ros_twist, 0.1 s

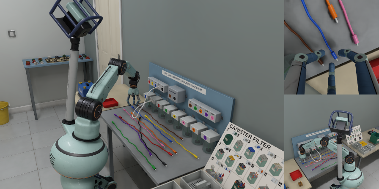R 463 412 43, -1 1 -100, -47 88 2, 40, tips 0 -28 146, 25 14 146, -24 14 147. Base. Camera -397 -1257 871, 46 81 -37, 87 -49 0

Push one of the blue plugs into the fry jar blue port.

twist: {linear: {x: 0.000, y: 0.000, z: -0.011}, angular: {x: 0.00, y: 0.00, z: 0.00}}
gripper: {position: 0.033}
thumb: {thumb_x: 0.000, thumb_y: 0.048, thumb_z: 0.000}
index: {index_x: -0.046, index_y: -0.024, index_z: -0.007}
middle: {middle_x: 0.054, middle_y: -0.032, middle_z: -0.003}
cmd_vel: {linear: {x: 0.000, y: 0.000}, angular: {z: 0.00}}
